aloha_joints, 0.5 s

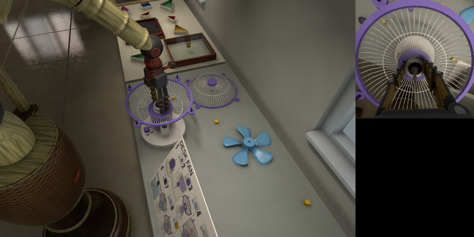R joints -32 21 27 93 0 39 168, 515 303 951, 0 0 -100, 70 -71 0, 55. Torso joints 266. Base. Camera 695 -426 1684, -9 66 -75, 99 9 -5
[-0.560, 0.358, 0.477, 1.620, -0.005, 0.685, 2.927, 0.42, 0.266, 0.000, 0.000, 0.000]

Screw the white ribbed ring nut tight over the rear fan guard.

[-0.560, 0.360, 0.477, 1.617, -0.003, 0.687, 2.927, 0.53, 0.266, 0.000, 0.000, 0.000]
